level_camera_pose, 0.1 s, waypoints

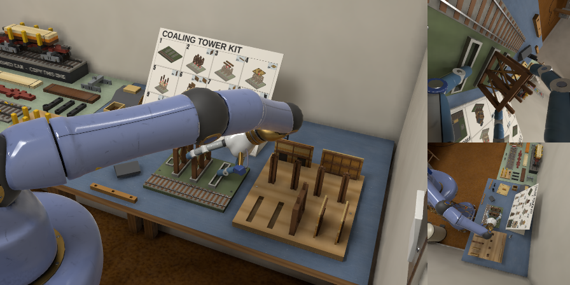R -6 673 943, -71 63 31, -57 -78 27, 114, tips 0 -60 146, 59 34 146, -59 34 146. Base. Camera 733, 1 56 83, 100 -1 0
R499668486429563531443422527114t500500500i500500500m500500500 B500500500

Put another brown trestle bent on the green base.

R501668484429563531443422527133t500475494i499499500m501499500
